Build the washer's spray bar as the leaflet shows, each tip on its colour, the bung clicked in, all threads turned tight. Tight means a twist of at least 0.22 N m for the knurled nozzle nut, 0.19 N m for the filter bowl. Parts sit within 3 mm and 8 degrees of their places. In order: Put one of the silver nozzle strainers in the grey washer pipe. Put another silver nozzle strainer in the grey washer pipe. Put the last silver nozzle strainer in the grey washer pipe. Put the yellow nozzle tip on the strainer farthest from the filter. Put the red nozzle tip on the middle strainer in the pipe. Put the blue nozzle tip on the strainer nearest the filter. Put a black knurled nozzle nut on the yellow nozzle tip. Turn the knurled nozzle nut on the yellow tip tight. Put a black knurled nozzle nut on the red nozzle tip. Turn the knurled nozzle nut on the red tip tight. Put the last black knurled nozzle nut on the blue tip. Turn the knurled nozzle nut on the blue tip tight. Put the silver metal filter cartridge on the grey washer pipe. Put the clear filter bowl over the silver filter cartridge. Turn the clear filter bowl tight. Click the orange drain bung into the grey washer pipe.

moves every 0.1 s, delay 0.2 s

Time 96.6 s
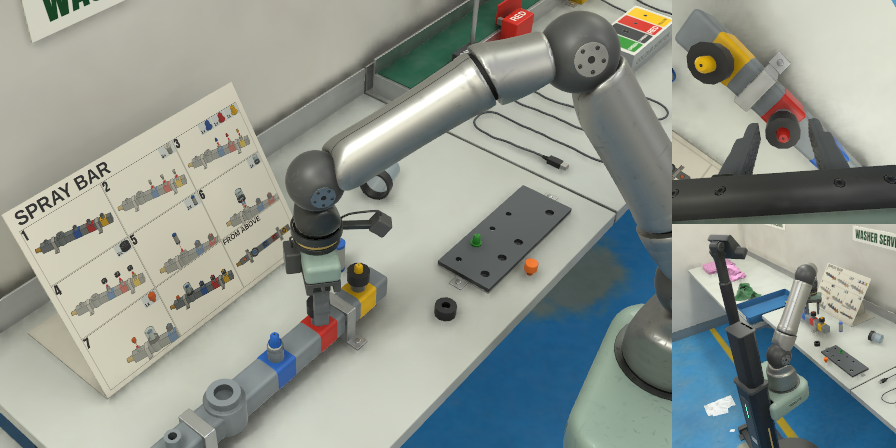C541 R494737477500600500518500402049e575644498

hold
hold
R500500499500505500500
R500500499500525500500
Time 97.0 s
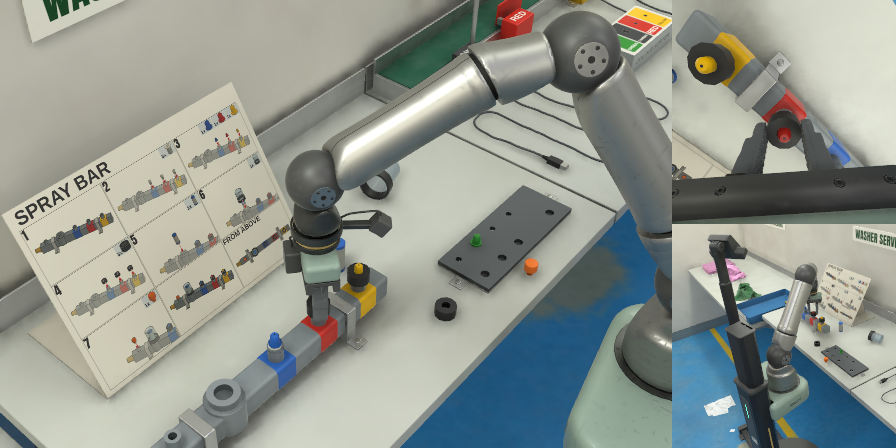C541 R494737477500600500517500401033e575644498

R500500499500545500500
R500500499500553500500
R500500499500554500500
R500500499500554500500
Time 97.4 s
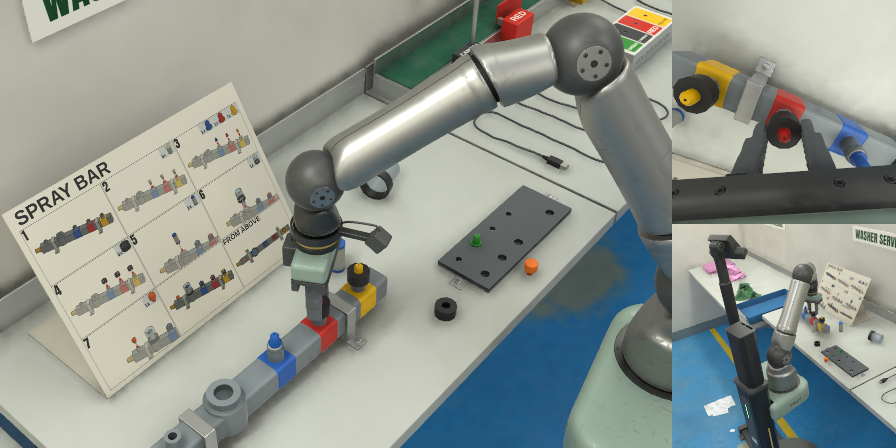C541 R494737477500600500470500405033e575643495

R500500499500554500500
R500500499500554500500
R500500499500554500500
R500500499500554500500
